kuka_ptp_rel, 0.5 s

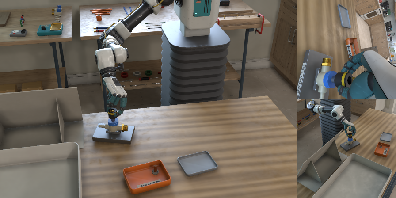R joints 11 54 98 59 -61 -46, 510 -490 121, 30 -34 -89, 73 68 -1, 27, tips 15 26 124, 24 67 125, 6 68 125, -10 42 56, -22 42 51. Torso joints 386. Base. Camera 1709 -544 945, -83 14 -54, 17 99 0

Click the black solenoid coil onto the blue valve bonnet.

PTP_REL {A1 -0.45, A2 -1.42, A3 -0.85, A4 -0.96, A5 0.73, A6 -1.01}
GRIP(11.9)
